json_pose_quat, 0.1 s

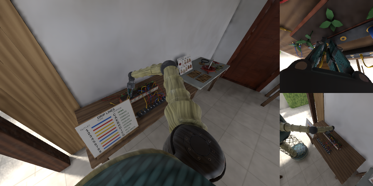R 752 -547 109, -25 42 -87, -86 -51 0, 12. Base. Head -45 42. Camera 109 -60 856, 52 -53 -66, -71 -70 0
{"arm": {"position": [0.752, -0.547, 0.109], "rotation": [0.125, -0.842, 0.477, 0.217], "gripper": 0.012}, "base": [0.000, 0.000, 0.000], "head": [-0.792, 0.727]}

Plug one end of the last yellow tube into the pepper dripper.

{"arm": {"position": [0.752, -0.547, 0.105], "rotation": [0.106, -0.851, 0.482, 0.181], "gripper": 0.001}, "head": [-0.790, 0.727]}
